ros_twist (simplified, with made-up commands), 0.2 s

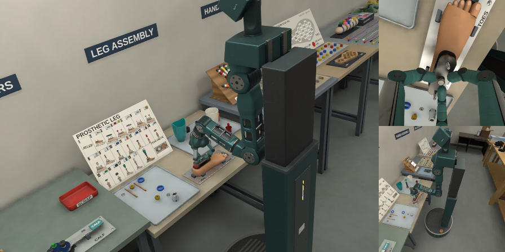R 372 13 80, -1 0 -100, -98 19 1, 25, tips 0 -21 136, 18 10 136, -18 10 136. Base. Camera -703 992 1119, 65 -57 -50, -71 -69 -14

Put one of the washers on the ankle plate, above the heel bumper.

twist: {linear: {x: 0.000, y: 0.000, z: 0.010}, angular: {x: 0.00, y: 0.00, z: 0.00}}
gripper: {position: 0.025}
thumb: {thumb_x: 0.000, thumb_y: 0.000, thumb_z: 0.000}
index: {index_x: 0.000, index_y: 0.000, index_z: 0.000}
middle: {middle_x: 0.000, middle_y: 0.000, middle_z: 0.000}
cmd_vel: {linear: {x: 0.000, y: 0.000}, angular: {z: 0.00}}
